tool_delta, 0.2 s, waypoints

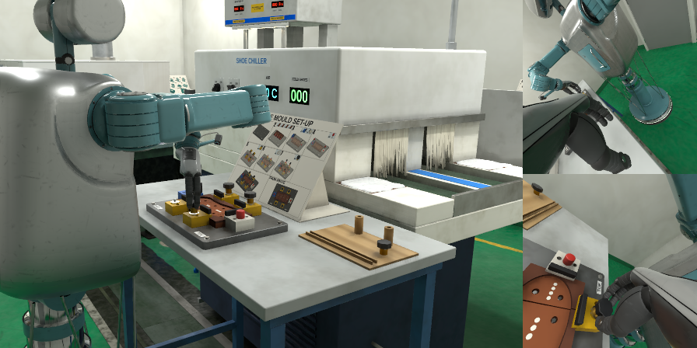R -174 358 1232, -2 100 0, 12 0 -99, 29, tips 15 25 124, 24 70 125, 6 68 125. L -498 290 1590, 0 100 0, -40 0 92, 64, tips 15 -7 124, 21 -87 126, 4 -86 125. Base. Camera 442, 0 23 97, 100 -1 0

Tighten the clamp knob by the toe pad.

R501500501500502481496t500500500i500497500m500499500 L500500499500500500501t500500500i500500500m500500500 B500500500
